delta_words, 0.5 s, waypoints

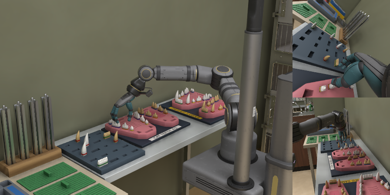R -96 713 1678, 1 100 -2, -95 1 -31, 38, tips 12 14 105, 18 64 106, 3 65 106. Base. Camera 1605, 0 34 94, 100 0 0

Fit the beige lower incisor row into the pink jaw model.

R left 45 near 16 tipaway 1 cw 40 open 1t500500500i500500500m500500500 B500500500
